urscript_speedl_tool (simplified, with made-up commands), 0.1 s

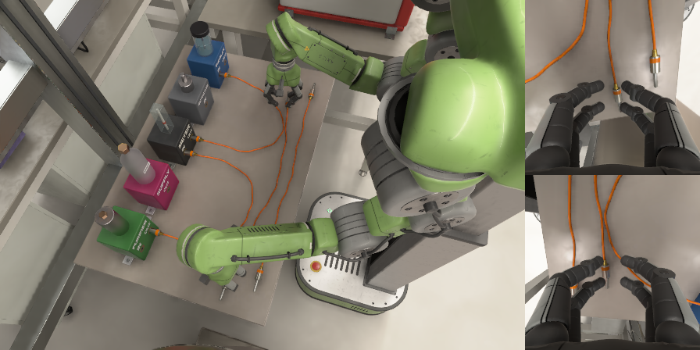R 10 910 679, -2 100 -2, -99 -2 12, 24, tips 18 -20 147, 18 20 147, -18 20 147, -18 -19 146. L -148 909 164, 0 100 1, 86 1 -51, 24, tips 19 20 147, 18 -20 147, -18 -20 147, -18 20 146. Base. Camera 962, -5 90 42, 100 6 0

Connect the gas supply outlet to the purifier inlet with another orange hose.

right: speedl(in_tool([-0.032, -0.027, 0.014, 0.02, -0.06, 0.52]), a=5)
right: rq_move(208)
right: set_thumb([0.000, 0.000, 0.000])
right: set_index([0.000, 0.000, 0.000])
right: set_middle([0.000, 0.000, 0.000])
right: set_ring([0.000, 0.000, 0.000])
left: speedl(in_tool([0.001, 0.025, 0.013, 0.03, 0.00, -0.33]), a=5)
left: rq_move(208)
left: set_thumb([0.000, 0.000, 0.000])
left: set_index([0.000, 0.000, 0.000])
left: set_middle([0.000, 0.000, 0.000])
left: set_ring([0.000, 0.000, 0.000])
set_base([0.000, 0.000, 0.00])
